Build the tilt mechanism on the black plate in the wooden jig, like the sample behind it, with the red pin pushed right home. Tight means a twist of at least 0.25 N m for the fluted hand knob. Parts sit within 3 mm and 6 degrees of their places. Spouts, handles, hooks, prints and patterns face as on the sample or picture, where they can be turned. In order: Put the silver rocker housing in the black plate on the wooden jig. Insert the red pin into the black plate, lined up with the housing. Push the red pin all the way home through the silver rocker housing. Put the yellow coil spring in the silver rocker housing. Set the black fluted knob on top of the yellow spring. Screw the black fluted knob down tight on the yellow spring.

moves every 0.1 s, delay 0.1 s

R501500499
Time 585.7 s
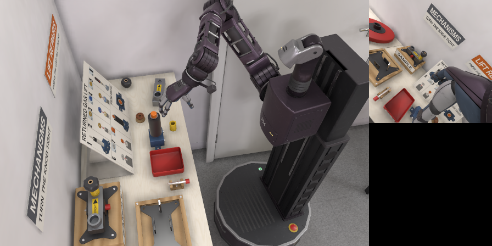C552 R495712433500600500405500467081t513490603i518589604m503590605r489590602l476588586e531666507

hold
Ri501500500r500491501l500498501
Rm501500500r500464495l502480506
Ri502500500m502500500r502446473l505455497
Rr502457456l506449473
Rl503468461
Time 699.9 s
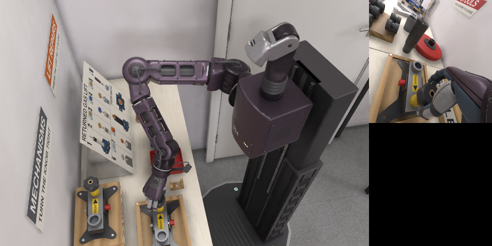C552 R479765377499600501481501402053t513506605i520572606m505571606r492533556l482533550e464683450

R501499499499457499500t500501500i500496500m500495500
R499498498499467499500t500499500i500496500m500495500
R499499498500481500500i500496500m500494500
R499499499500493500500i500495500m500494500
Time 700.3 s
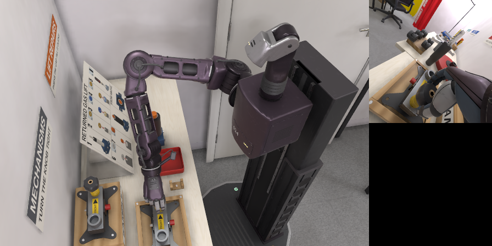C552 R479765376499600500521500402050t514505605i520568606m505566606r492533556l482533550e466671442

Ri500495500m500497500
Ri500495500m500500499
Rt499504500i500498500m500496499
Rt500517499i499493498m500490497r500500498l500500499
Rt501528496i499487497m499485496l500500498
R501500500500505500500t501532494i499485496m499483494r500500497l501500498
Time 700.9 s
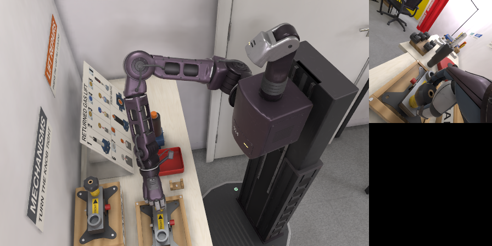C552 R478765376500600500521500402045t514507605i520564605m505564605r492533554l482533549e467670441

R501500499500516500500i498484496m499483494l501500498
R501500499500529500500t501531493m500483494r500500498l501500498
R500500499500541500500t502532493i498485497m500483495r500500498l500500498e493548532
R500500499500548500500r500500498l500500498
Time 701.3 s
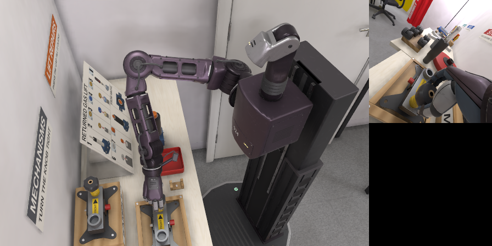C552 R478765376500600500493500400044t513507605i520563605m505564605r492533552l483533547e464683452

R500500499500551501500e499537495
R500500499500552501500r500500498l500500498
R501500499500552500500e501510463
R502500498500551500500e504486445
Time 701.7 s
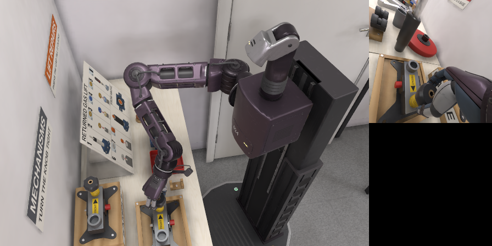C552 R478765376500600501428500430044t513507605i520563605m505564606r492533550l482533545e464695445

R502500498501550500500m499482494r500501498l500501499
R501500498501551501500e523450423
R501500499501552501500t506531494e527458434
R501500499500552501500e526474450
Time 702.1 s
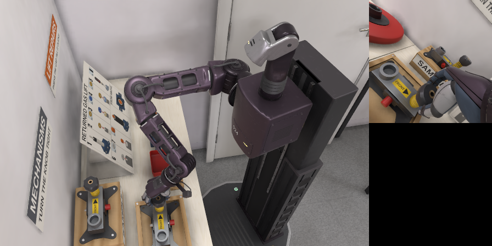C552 R477765377500600501400500504044t511507604i520563605m505564606r492534548l482534543e471679418

R501500499500552500500e523486462
R501500499500551500500t507531493r500501499l500501499e520492469
R501500498500549500500e516496477
R502500498500545500500t504521497i499490498m500488497r500501500e523488473
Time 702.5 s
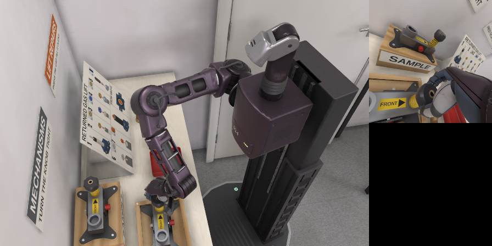C552 R477765377500600501427500568044t513507604i520563605m504564606r492535547l482535543e478676406

R502500497500539500500t500505500i500497500m500497500r500499501l500499501e530481470
R501500496499530500500t498498500i500501500m500501500e527485474
R500500496499517500500t499496500i500503500m500503500e515492487
R500500497499502500500t500493500i500507500m500507500e504498496
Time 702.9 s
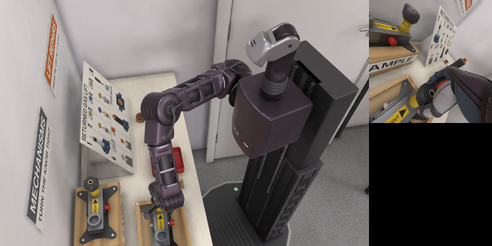C552 R477765377501600501461499592048t512507604i520566606m505567606r492534548l482534543e487670397

R501500498500487500500t500496500i499510500m500509499r500500502l501499502e497500503
R501500499500474500500t500499500m501508499r500501504l501499504e491501509
R501500499500461500500t500502500i500503500m501503499r500500504e483504518
R501500499500453500500m501499500e476511525
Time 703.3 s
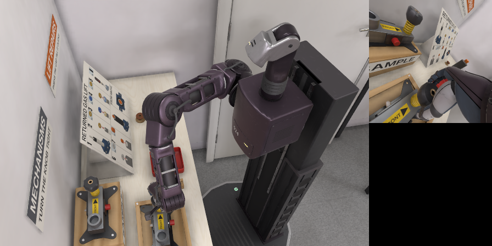C552 R477765377501600501434500575062t512502605i519576606m505577605r492534552l482533547e484671400

R501499499499449500500m500498500r500500502l500500501e472515532
R500499498499449500500l500500501e475510533
R501500498499449500500r500500502l500500501e483502528
R502500498499449500500l500500501
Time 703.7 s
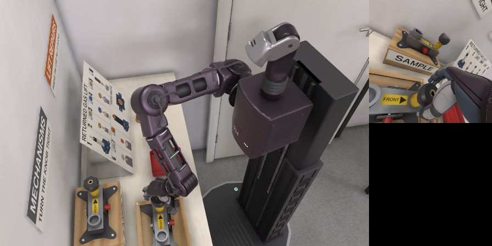C552 R477765376501600501401500512059t512504605i520575606m505575605r492534554l482533548e474674413

R503499499499449500500r499500502l500500501e481504539
R502499500500449500500l500500501e475517555
R501500501500450500500r500500501l500500501e478522560
R500500500499450500500e484522562
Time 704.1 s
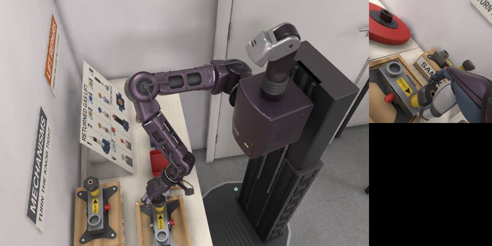C552 R478765376500600502413501450059t512504605i520575606m505575605r491534555l482533549e466679432

R501500500499449500500e490522560
R501500500499449500500t501505500i500497500m500495500e495513550
R500500500499448500500e500497527
R501500499499451500500t500505500i500497500m500495500
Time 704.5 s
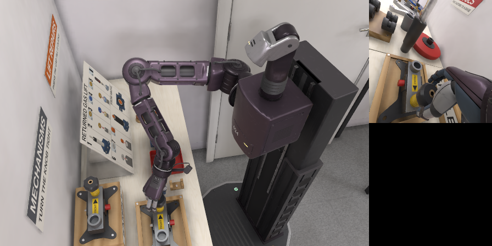C552 R479765377499600501477501403053t513507605i520573606m505571605r492534556l482533550e464683450

R500499498499459500500t500504500i500497500m500495500
R499499498500470500500t500499500i500497500m500495500
R498499499500485500500i500496500m500495500
Ri500496500m500499500
